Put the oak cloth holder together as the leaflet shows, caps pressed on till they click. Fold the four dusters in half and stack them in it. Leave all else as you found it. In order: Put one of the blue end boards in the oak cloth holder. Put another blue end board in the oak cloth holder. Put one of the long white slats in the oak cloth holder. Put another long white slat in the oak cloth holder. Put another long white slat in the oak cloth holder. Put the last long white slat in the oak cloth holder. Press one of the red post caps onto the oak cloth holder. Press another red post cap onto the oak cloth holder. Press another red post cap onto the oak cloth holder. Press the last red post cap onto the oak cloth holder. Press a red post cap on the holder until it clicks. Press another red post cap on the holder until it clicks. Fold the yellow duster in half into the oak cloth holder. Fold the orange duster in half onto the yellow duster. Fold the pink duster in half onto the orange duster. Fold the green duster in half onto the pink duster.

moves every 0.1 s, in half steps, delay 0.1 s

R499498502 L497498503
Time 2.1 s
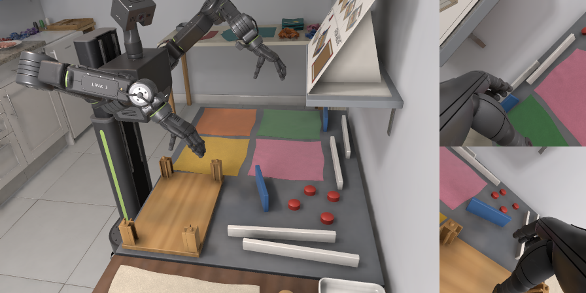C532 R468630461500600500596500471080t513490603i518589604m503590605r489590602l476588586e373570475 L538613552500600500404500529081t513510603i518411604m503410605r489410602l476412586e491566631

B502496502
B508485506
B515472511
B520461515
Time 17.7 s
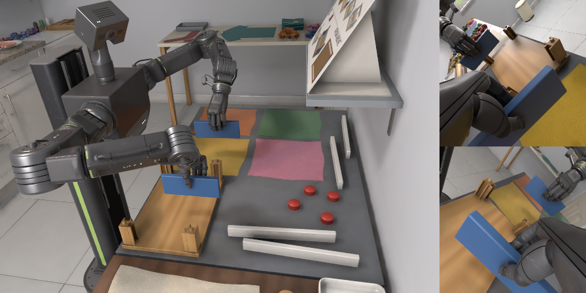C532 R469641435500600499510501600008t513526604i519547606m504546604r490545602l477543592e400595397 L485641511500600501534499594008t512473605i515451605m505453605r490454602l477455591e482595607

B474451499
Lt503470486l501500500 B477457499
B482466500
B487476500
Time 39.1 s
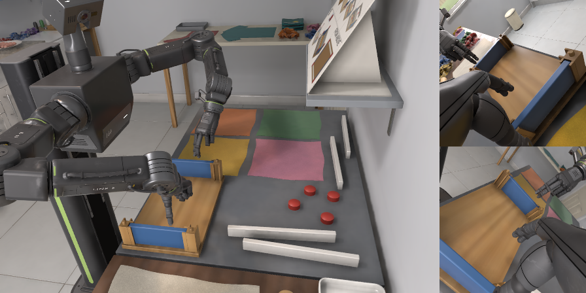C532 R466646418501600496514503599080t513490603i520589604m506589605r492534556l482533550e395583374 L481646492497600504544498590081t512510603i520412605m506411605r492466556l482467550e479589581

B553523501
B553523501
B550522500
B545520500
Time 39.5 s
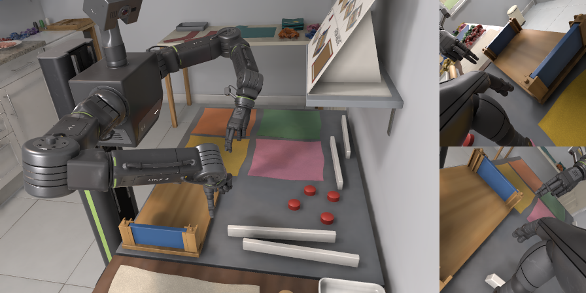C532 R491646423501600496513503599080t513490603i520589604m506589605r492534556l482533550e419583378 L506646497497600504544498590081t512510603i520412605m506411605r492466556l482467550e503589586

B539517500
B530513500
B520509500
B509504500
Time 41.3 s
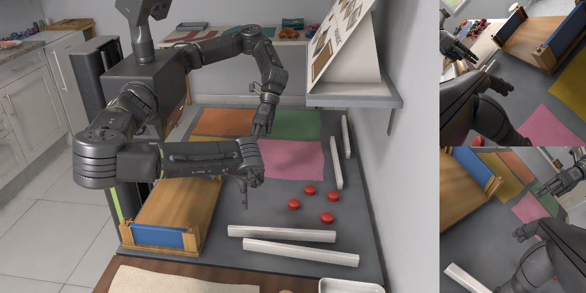C532 R508646426501600496514503599080t513490603i520589604m506589605r492534556l482533550e439583383 L524646501497600504544498590081t512510603i520412605m506411605r492466556l482467550e524589590

R495496471498510499500e483498499
R494494462498512499500e476498498
R492494455498516499500e471506497
R489496450500518497500e466506498
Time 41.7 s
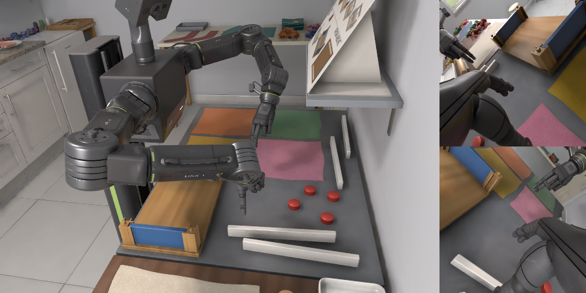C532 R508645422501600496519504598080t513490603i520589604m506589605r492534556l482533550e436583383 L524646501497600504544498590081t512510603i520412605m506411605r492466556l482467550e524589590

R486498447503520497500e458512497
R486500447504520498500e466518498
R486504450507518498500e466524498
R488510457508518499500e473530499
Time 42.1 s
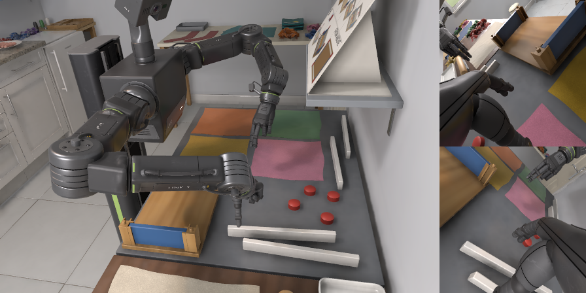C532 R506645411503600498532501595080t513490603i520589604m506589605r492534556l482533550e428587382 L524646501497600504544498590081t512510603i520412605m506411605r492466556l482467550e524589590

R491514467511516499500
R495518478512514497500e483542499
R500522487515510497500e491548498
R507526501514506498500e503556497
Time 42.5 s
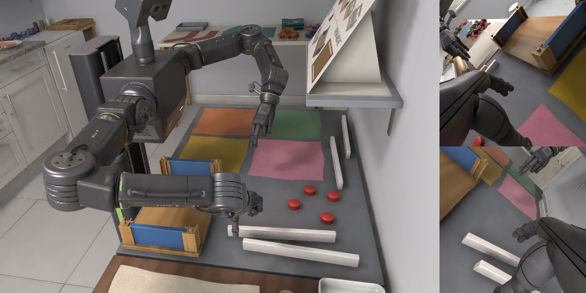C532 R505648405505600505541493591080t513490603i520589604m506589605r492534556l482533550e424593382 L524646501497600504544498590081t512510603i520412605m506411605r492466556l482467550e524589591

R516526513514500498500e517560498
R527522524514496498500e531554499
R533520532511492499500e543548501
R540514537508488499500e553536501
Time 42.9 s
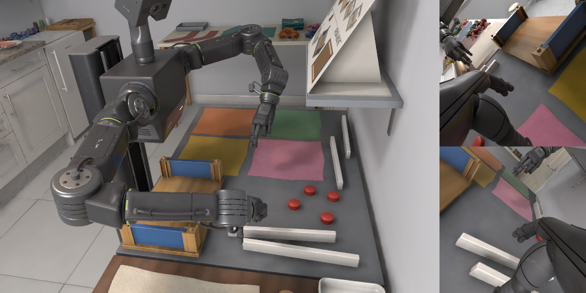C532 R509653407505599515541484590080t513490603i520589604m506589605r492534556l482533550e425603382 L524646501497600504544498590081t512510603i520412605m506411605r492466556l482467550e524589590

R541508541504484501500e562526503
R544502541500482500500e566514504
R543498539497482500500e570502505
R541492535493482499500e565492506
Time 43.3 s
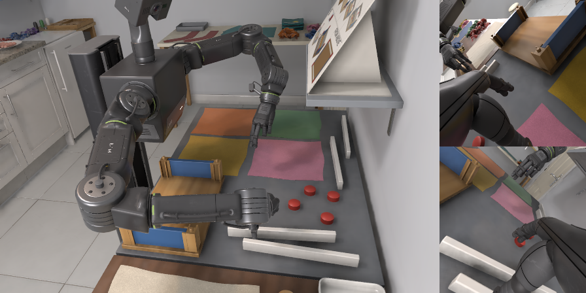C532 R517655414503598518532482593080t513490603i520589604m506589605r492534556l482533550e436608382 L524646501497600504544498590081t512510603i520412605m506411605r492466556l482467550e524588590

R539486529490484500500e562480506
R534482522487484500500e553476507
R530480514484486500500e555472508
R525480510484488500500e545470508
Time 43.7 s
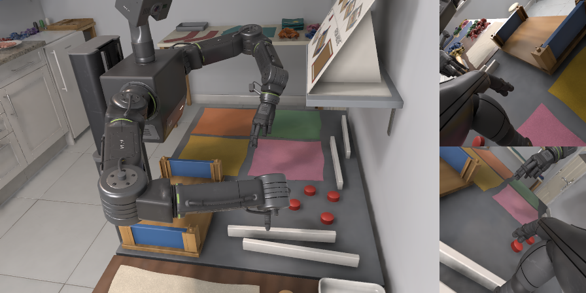C532 R524653418501599512522488597080t513490603i520589604m506589605r492534556l482533550e446605383 L524646501497600504544498590081t512510603i520412605m506411605r492466556l482467550e524589590

R522480505484490500500e538466507
R517482501487492500500e531468507
R513484500489494501500e528474507
R508486499492496501500e519482505
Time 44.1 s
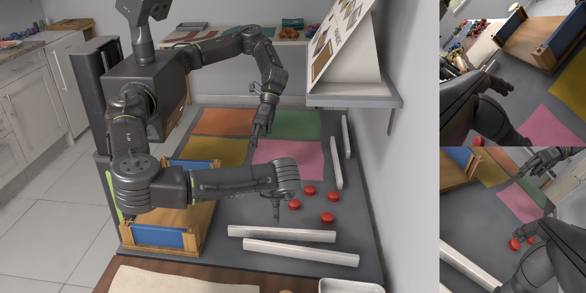C532 R528650418500600504516496599080t513490603i520589604m506589605r492534556l482533550e453600384 L524646501497600504544498590081t512510603i520412605m506411605r492466556l482467550e524589591

R506490499493498499500e510490503
Re504496501
hold
hold
